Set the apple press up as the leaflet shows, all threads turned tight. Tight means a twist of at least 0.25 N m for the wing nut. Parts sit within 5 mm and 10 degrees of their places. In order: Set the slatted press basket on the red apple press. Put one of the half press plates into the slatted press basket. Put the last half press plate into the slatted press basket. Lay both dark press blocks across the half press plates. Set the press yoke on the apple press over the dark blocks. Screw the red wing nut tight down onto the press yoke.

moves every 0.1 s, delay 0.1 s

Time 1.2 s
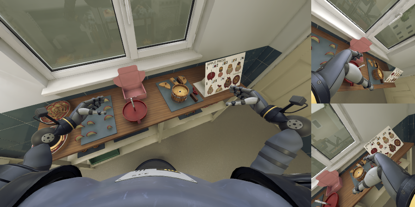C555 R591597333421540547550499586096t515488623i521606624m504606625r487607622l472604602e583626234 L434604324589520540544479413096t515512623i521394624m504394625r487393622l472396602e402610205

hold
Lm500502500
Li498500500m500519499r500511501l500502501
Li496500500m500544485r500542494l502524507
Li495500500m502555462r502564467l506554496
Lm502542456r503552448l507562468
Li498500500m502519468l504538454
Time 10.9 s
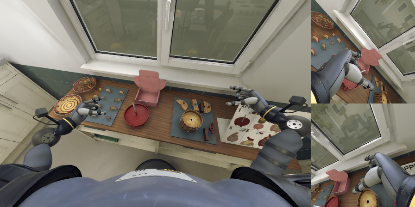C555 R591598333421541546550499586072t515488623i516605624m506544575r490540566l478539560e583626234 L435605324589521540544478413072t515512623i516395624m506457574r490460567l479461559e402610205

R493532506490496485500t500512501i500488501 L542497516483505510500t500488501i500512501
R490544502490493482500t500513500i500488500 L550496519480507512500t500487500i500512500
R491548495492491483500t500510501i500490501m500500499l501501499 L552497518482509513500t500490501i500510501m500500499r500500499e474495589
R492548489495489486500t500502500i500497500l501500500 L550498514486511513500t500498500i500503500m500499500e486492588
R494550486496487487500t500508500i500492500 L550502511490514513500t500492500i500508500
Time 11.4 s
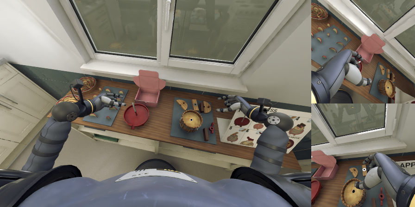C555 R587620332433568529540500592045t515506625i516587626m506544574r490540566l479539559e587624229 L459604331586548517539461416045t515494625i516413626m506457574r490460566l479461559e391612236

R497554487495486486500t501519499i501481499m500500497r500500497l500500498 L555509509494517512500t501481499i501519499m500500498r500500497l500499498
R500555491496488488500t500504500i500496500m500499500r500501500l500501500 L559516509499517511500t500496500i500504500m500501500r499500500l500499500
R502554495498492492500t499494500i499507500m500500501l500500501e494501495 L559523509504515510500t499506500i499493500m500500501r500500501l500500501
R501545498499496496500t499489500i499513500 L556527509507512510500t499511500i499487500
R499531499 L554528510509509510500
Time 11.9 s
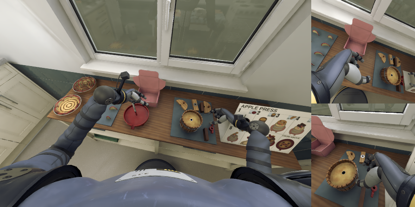C555 R587649327443581512520500598038t515510625i515583626m506543574r490541566l479539560e586623223 L489613335575566493522465409038t515490625i515417626m506456574r490460566l479461559e402614270

R500518499 L555529510510508509500
R500508500 L556529510510508509500
L556528508511509508500
L556528505511511507500e536503511
L553530499511515505500e528500509
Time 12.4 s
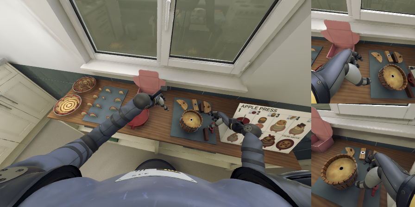C555 R587656327444582511520500598044t515507625i515587625m506544574r490541566l479539560e584624223 L519629341561579495510485402044t515493625i515413625m506456575r490460566l479461560e424619280

L549532492510521502500e519499506
L537536489508520500500e510501502
L522542492505514499500
L509541495502507499500
L503532497501503499500
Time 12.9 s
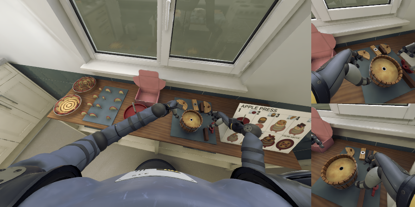C555 R587656327444582512520500598044t515507625i515587625m506544574r490541566l479539560e584624223 L538648337555583489481499402044t515493625i515413625m506456575r490460566l479461560e434619283

L500520498
L499508500
L499502500
hold
L500500500
R498506500 L503506500
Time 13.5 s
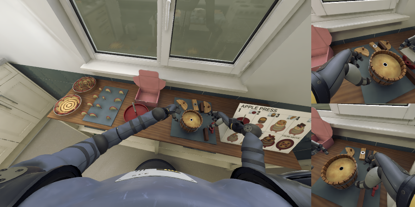C555 R587656327444582512520500598044t515507625i515587625m506544574r490541566l479539560e584624223 L539656337556582488480500402044t515493625i515413625m506456575r490460566l479461560e435620280

R493516502 L507516499
R488522504 L513522498
R483521505 L517521498
R482515505 L518515498
R484507504 L516508497
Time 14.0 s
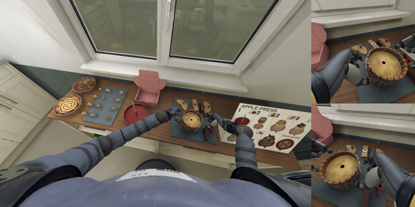C555 R582663328443582511520500598044t515507625i515587625m506544574r490541566l479539560e581626224 L544663336556582488479500402044t515493625i515413625m506456575r490460566l479461560e440622278

R487501503 L513502497
R486500502t501500500 L513500496
R486501502t504501500 L513500496t504499500
Rt507502501i502495501 Lt507497501i503504501
Rt508507501i503492501l500500499 Lt508494501i503507501m500500499
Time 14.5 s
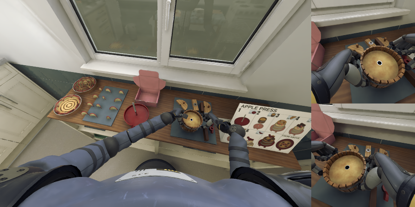C555 R577665330445582512521500598050t508503623i512592624m506544574r490541566l479539560e577627224 L549666336555583489480500402050t508497624i512409624m506456575r490460566l479461560e447622278

Rt508511501i504489501m500500498r500500498l500501498 L508499497t508489501i503511501m500500497r500500498l500500498
Rm500500497r500500497l501500497 Lr500500497
R491502500m500500497l501500498 L508499496m500500497l500500497
R490502501m500500498r500500498l500500498 L509499496m500500498r500500498l500499498
R489502501t508510501m500500498r500500498 L510499496m500500498r500499498
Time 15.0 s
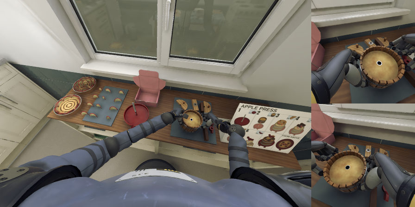C555 R577665330445583512521500598050t507503623i512593624m506544571r490541563l479539557e577627224 L549666336555583489480500402050t508497623i512409624m506456571r490460564l479461557e447622278

R488502501 L511499496499501498500
L511499495t508490501l501500499
Rm500500499 Lm500500499r500500499e505499502
Rl501501499
Rr500501499
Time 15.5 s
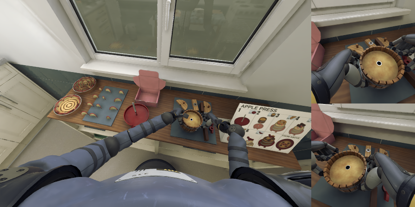C555 R577665330445583512521500598050t507503623i512593624m506544569r490541562l478539556e577627224 L550666336555583489481500402050t507497623i512408624m506456569r490459562l479460556e447622278

hold
R488495501 L511492495
R488483501 L511480495
R489469501 L511465495
R490459500e502499503 L511453494
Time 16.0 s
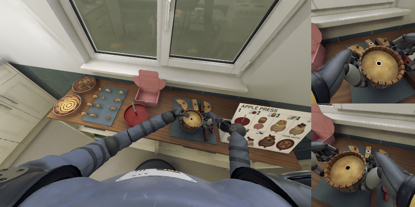C555 R576660330445583512522500598050t506503623i512593624m506544569r490541561l479540555e577627223 L549662336554583489482499402050t505497623i512408624m506456569r490459561l479460555e446622278

R489454499 L511447494
R489449500 L511443495e504490516
R490447501 L511441495e505489518
R490446501 L511441495e508488518
R490446500 L511441495e511487518
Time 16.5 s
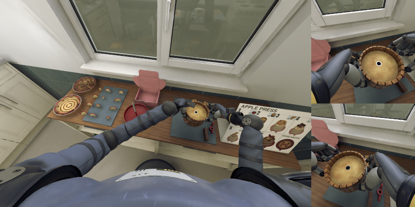C555 R576636330445583513522500597050t506503623i512593624m506544569r490541561l479540555e582626226 L549637336554583489482499402050t505497623i512408624m506456569r490459561l479460555e446618284

R489446500 L510440494e512484521
R489447500 L510440494e508476529
R489447500 L510441494e507472532
R487447500 L508441494e505467534
R485447501 L505441495500502497500e505466531
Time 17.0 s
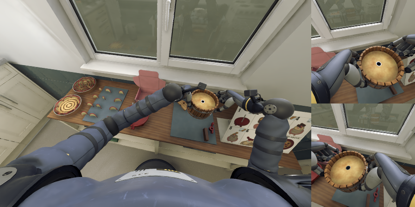C555 R576610330445583513523500597050t506504623i511594624m506544569r490541561l479540555e592622239 L550612336555583490482499402050t504497623i512408624m506456569r490459561l479460555e448608297

R480448502 L500443496e500462531
R474450505500495501500e530472539 L494446498500502497500e497465526
R465455508500494501500e536464535 L484451501500501498500
R456463511500494502500e527465537 L476457503500501498500
R449472512500494502500 L469466505501501498500e475481511
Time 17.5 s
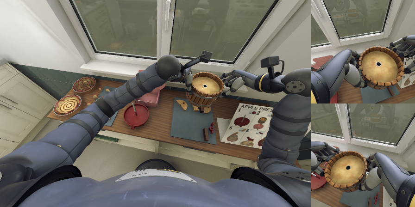C555 R568582334445583512521500598050t505504623i511594624m506544569r490541561l479540555e608609259 L541583339555583491485499401050t503497623i512407624m506456569r490459561l479460555e445591310

R444478514501494502500 L463473507501500497500e464480508
R441485514501494502500 L460481508e462487502
R439491513 L459487507500502498500
R439497511 L459493506e468506489
R439501509500497502500 L459498505500504498500e467510484
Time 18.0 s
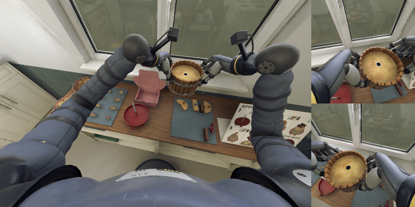C555 R546574341445583510517500599050t505504623i511595624m506544569r490541561l479540555e605599281 L519574345556583493489499401050t503496623i512407624m506456569r490459561l479460555e426584312

R439505506500499502500 L459503504501506498500e464509481
R438507504501501501500 L459506504501508498500
R438510501501503501500 L459509502500510498500
R439513497501504502500 L460511499500511498500
R441516495501504502500 L462514497501510498500
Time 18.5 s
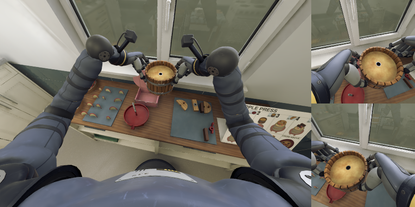C555 R516578345446583513524500597051t504504623i511595624m506544569r490541561l479540555e587600295 L490579351555583489482499402050t503496623i511407624m506456569r490459561l479460555e405588301

R442518495501502502500 L463517495501508498500
R443520496e469503507 L463520493500506499500
R444522498e483492512 L464521492500504499500
R446523501501495502500e491484516 L465522492500501498500
R448524503501492502500e489487514 L466523492500499498500t512491502
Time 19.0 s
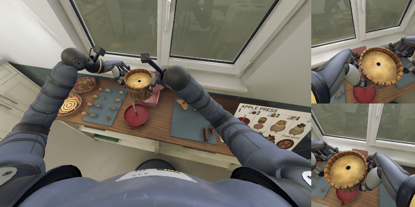C555 R490590345446583516529500596051t504503623i511595624m506544569r490541561l479540555e572601300 L464590352554583487477500403050t503496623i511406624m506456569r490459561l479460555e387590284

R455528502500492502500e486499504 L473528493500499499500
R467535500e490510493 L486536493500500499500
R479536499500496503500e497515488 L499537493
R488529498e501513489 L507530494
R492518498501497502500t511510502i504487502 L512519494
